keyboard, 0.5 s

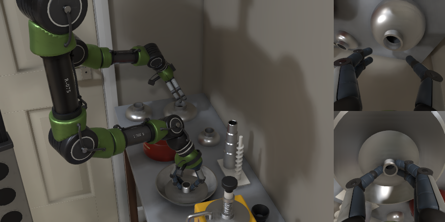R 44 1065 1123, -4 100 1, -94 -5 33, 25, tips 0 -21 144, 12 21 146, -12 21 146. L 33 1009 1614, 51 85 -13, -9 21 97, 74, tips 0 46 146, 12 -45 147, -12 -45 147. Camera 1101, -1 56 83, 100 2 0

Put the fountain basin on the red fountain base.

R> a16 r77 w55 x15
